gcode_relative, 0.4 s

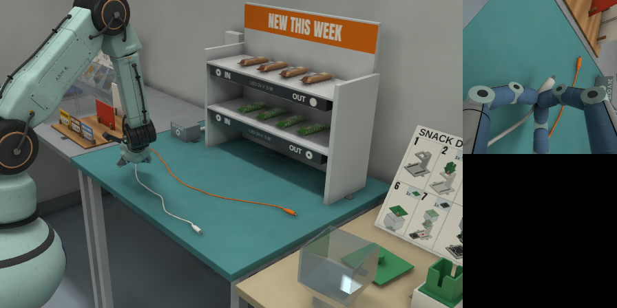R 410 234 56, 28 72 -63, 92 -2 39, 2, tips 0 -10 132, 5 3 130, -8 7 132. Base. Camera -321 -1084 726, 60 69 -41, 75 -66 1

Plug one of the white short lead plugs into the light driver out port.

G91 G1 X51.6 Y42.6 Z2.4 A1.6 B5.1 C-14.3 S0.0
M100 (thumb) 0.0 3.4 -1.9
M100 (index) -2.2 -1.2 -1.6
M100 (middle) 2.0 -1.4 -1.5
